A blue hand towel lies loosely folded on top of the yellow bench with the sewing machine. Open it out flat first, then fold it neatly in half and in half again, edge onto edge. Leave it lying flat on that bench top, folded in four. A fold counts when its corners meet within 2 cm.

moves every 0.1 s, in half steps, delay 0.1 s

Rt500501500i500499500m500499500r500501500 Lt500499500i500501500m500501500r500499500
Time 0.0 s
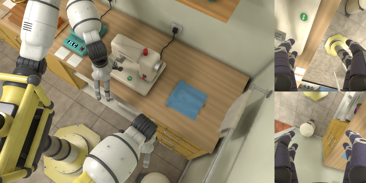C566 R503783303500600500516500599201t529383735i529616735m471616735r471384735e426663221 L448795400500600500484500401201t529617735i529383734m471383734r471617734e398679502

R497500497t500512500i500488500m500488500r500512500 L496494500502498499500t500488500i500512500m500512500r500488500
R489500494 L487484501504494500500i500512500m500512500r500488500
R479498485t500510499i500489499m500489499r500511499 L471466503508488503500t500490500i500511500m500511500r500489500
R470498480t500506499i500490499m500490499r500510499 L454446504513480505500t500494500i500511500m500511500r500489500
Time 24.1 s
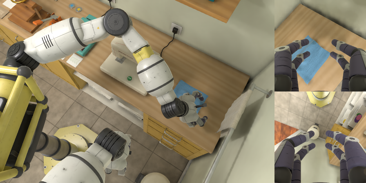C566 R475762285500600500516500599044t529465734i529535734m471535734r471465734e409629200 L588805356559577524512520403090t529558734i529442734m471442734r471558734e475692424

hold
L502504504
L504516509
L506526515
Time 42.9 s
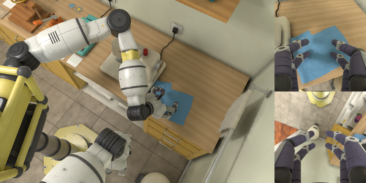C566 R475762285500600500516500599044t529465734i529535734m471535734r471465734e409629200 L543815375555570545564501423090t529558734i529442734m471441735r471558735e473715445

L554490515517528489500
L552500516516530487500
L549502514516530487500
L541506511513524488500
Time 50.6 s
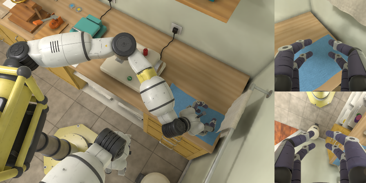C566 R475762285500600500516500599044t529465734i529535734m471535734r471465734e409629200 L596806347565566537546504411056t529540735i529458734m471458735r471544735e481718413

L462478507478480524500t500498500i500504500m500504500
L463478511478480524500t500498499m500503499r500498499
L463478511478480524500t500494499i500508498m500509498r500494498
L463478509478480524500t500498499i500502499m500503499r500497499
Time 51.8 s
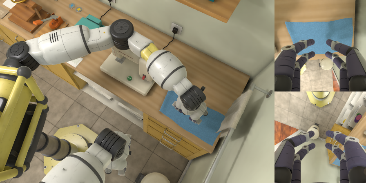C566 R475762285500600500516500599044t529465734i529535734m471535734r471465734e409629200 L569795352512599510578497438045t529535734i529465734m471465734r471536735e478717429

L473488509484486519500
L483492505490490513500
L490496502494494507500
L496498502497498503500
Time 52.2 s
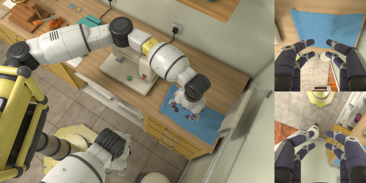C566 R475762285500600500516500599044t529465734i529535734m471535734r471465734e409629200 L564793352501600501584499445045t529535734i529465734m471465734r471536735e477718433

hold
hold
hold
Le501484497
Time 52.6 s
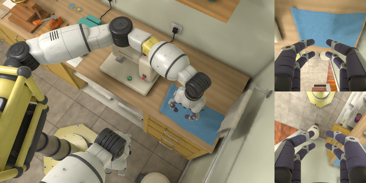C566 R475762285500600500516500599044t529465734i529535734m471535734r471465734e409629200 L563793353500600500584500445045t529535734i529465734m471465734r471536735e477718433

Le499460498
Le497448499
Le497444497
R500500500 L500498500e496446495
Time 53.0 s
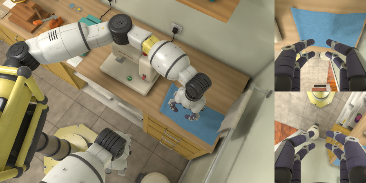C566 R475762285500600500516500599044t529465734i529535734m471535734r471465734e409629200 L563793353500600500584500445045t529536734i529465734m471465734r471536735e476709432

Le495448493
Le493444492
Le493442488
Le493444483
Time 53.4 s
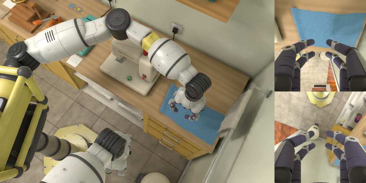C566 R475762285500600500516500599044t529465734i529535734m471535734r471465734e409629200 L563793353500600500584500445045t529536734i529465734m471465734r471536735e475697430

Le492446481
Le492448480
Le491450478
Le491450473
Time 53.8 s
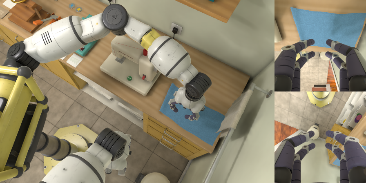C566 R475762285500600500516500599044t529465734i529535734m471535734r471465734e409629200 L563793353500600500584500445045t529536734i529465734m471465734r471536735e473687426

Le491452471
Le490454470
Le489456468
hold
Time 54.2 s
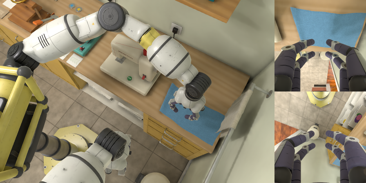C566 R475762285500600500516500599044t529465734i529535734m471535734r471465734e409629200 L563793352500600500584500445045t529536734i529465734m471465734r471536735e471677419

hold
hold
hold
hold
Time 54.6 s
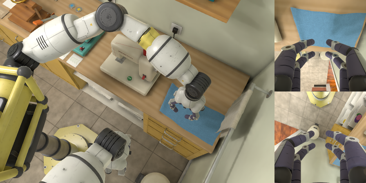C566 R475762285500600500516500599044t529465734i529535734m471535734r471465734e409629200 L563793353500600500584500445045t529536734i529465734m471465734r471536735e471676419

L500508506
L500520515e504516516
L501540530e509540537
L501556540e511560554
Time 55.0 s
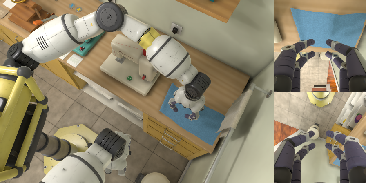C566 R474762285500600500516500599044t529465734i529535734m471535734r471465734e409629200 L563795355500600500584500445045t529536734i529465734m471465734r471536735e472680422

L501568549e512574562
L499574550e509578563
L500562541e505564550
L501548530e502542532
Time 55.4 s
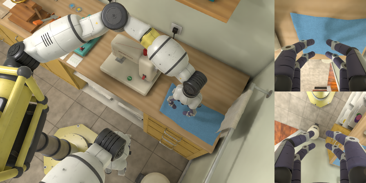C566 R475762285500600500516500599044t529465734i529535734m471535734r471465734e409629200 L564809365500600500584500445045t529536734i529465734m471465734r471536735e473694434

L501534519e500524517
L499528513
L497528510
L498528505
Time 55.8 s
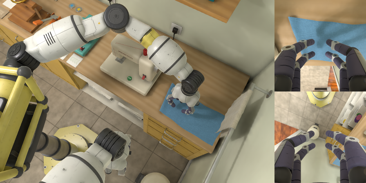C566 R475762285500600500516500599044t529465734i529535734m471535734r471465734e409629200 L564817369500600500584500445045t529536734i529465734m471465734r471536735e473699437

L499526503
L499520503
L501510502
L500502500
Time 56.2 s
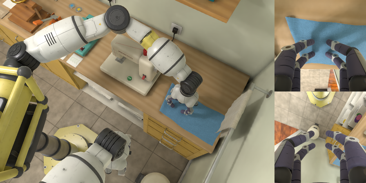C566 R475762285500600500516500599044t529465734i529535734m471535734r471465734e409629200 L563822369500600500584500445045t529536734i529465734m471465734r471536735e474701437

hold
hold
L500502500
L500504500
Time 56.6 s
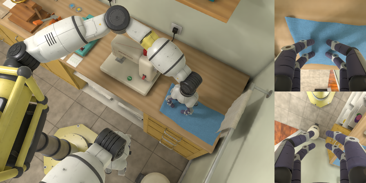C566 R475762285500600500516500599044t529465734i529535734m471535734r471465734e409629200 L563822369500600500584500445045t529536734i529465734m471465734r471536735e474701437

L500506500
L500508500
L500508500
L502508499
L507508495
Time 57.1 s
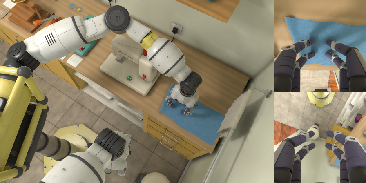C566 R474762285500600500516500599044t529465734i529535734m471535734r471465734e409629200 L564822369500600500584500445045t529535734i529464734m471464734r471535734e474701437

L514508492r500501500
L521508487i500500501
L527508482m500500501
L533508480r500502501
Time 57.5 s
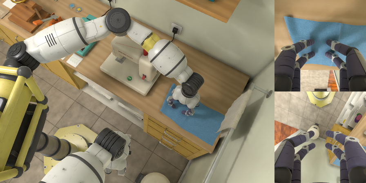C566 R474762285500600500516500599044t529465734i529535734m471535734r471465734e409629200 L567822367500600500584500445045t529535734i529464734m471464734r471535734e476703432

L532508478
L526508485r500501500
L517510489
L512508493
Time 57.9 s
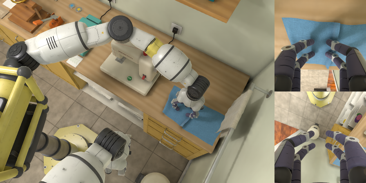C566 R474762285500600500516500599044t529465734i529535734m471535734r471465734e409629200 L572822364499600500584501445045t529535734i529464735m471464735r471535734e478706424

Lt500501500
Lm500501499
hold
Lt500501501
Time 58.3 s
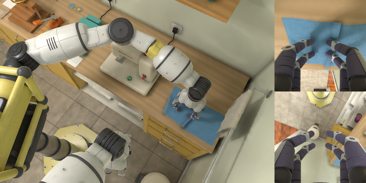C566 R474762285500600500516500599044t529465734i529535734m471535734r471465734e409629200 L573822363499600500584501445046t529536734i529464735m471465735r471536734e478707424

Lr500501501
L504508498i500501500m500499500
L507508497500498500500t500501500
L514508492500496500500
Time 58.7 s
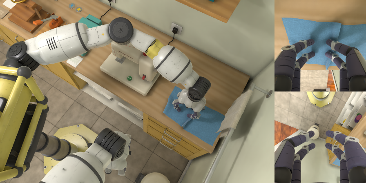C566 R474762285500600500516500599044t529465734i529535734m471535734r471465734e409629200 L574822363500600500584500446046t529536735i529464735m471464734r471535734e478707423

L521508487500494500500
L523508486500492500500r500503501
L521508487500492500500
L515508489
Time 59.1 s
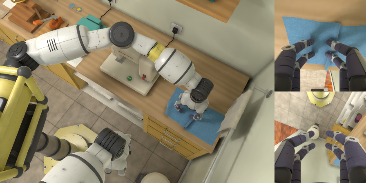C566 R474762285500600500516500599044t529465734i529535734m471535734r471465734e409629200 L577822360499600500586501450046t529536734i529464735m471464734r471534734e479710417

L510508494499498498500r500504501
hold
hold
hold
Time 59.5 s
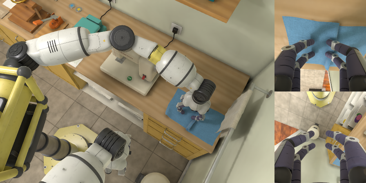C566 R474762285500600500516500599044t529465734i529535734m471535734r471465734e409629200 L579822359500600500587500451046t529536735i529464735m471464734r471535734e480710415

hold
Lr500504501
hold
L495508504
L486508508
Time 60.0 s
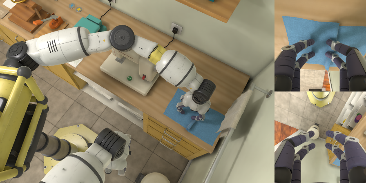C566 R474762285500600500516500599044t529465734i529535734m471535734r471465734e409629200 L579822359500600500587500451045t529536735i529466734m471464734r471537735e480710416

L475508512i500499500
L464508519501502502500
L458508524t500499500r500499501
L452508526501504502500m500500501
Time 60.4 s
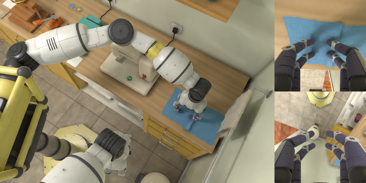C566 R474762285500600500516500599044t529465734i529535734m471535734r471465734e409629200 L573822362501600500587499450045t529536735i529465734m471464734r471539735e478706425

L449508527i500498501r500498501
L450508527502504504500r500497500
L450508527i500499500m500498501
L453510523r500497500
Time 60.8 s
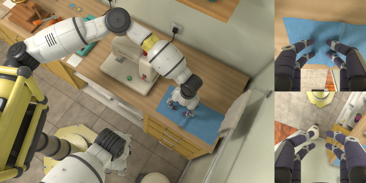C566 R474762285500600500516500599044t529465734i529535734m471535734r471465734e409629200 L563822367502600500586499448045t529535735i529464735m471466734r471537735e474701437

L457508522500502504500r500498500
L468508517m500497501r500498499
L481508512502502504500r500498499
L488508507i500499501m500496501
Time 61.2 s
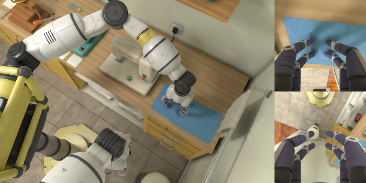C566 R474762285500600500516500599044t529465734i529535734m471535734r471465734e409629200 L556822371501600500585499448045t529535735i529465734m471466734r471535734e471700444

Lr500500501
Lm500495501r500501500
Li500498501
hold
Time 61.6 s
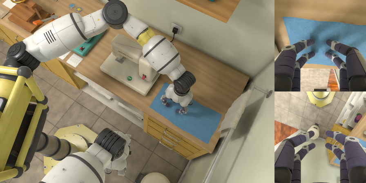C566 R474762285500600500516500599044t529465734i529535734m471535734r471465734e409629200 L556822371500600500585500447044t529535735i529465734m471464735r471535734e471700444

hold
R509504505501496497500t500499500i500501500m500501500r500499500 L498500501t500501500
R518508512503492497500 L500492500i500497501
R532514521503484492500 L511476500i500498500m500499500
